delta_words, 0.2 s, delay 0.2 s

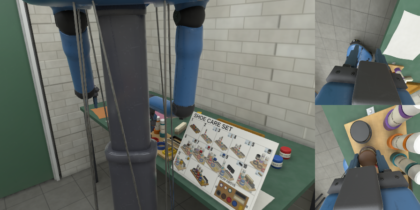R -86 615 1268, -16 95 27, 86 0 51, 49. L -440 498 1392, 0 100 0, 79 0 61, 51. Base. Camera 680, -1 33 94, 100 3 0

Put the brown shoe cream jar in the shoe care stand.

R right 1 down 7 close 10 L right 0 B500500500
